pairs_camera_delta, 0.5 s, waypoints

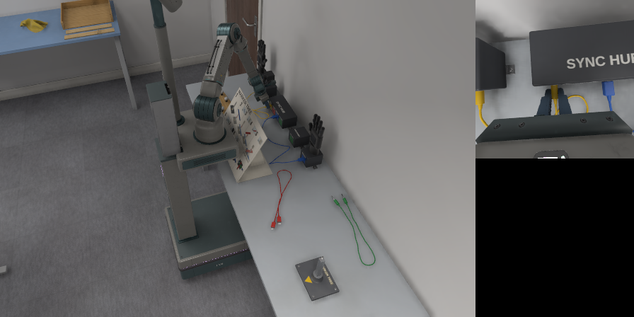R 177 -318 2282, 36 55 76, 31 69 -65, 12. Base. Camera 1465, -2 -69 -72

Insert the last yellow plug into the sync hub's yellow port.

position x=-1 y=-2 z=-3 rotation rx=-0.1 ry=-0.1 rz=+0.2 grip=+23 | base forward=+0 left=+0 turn_left=+0.0
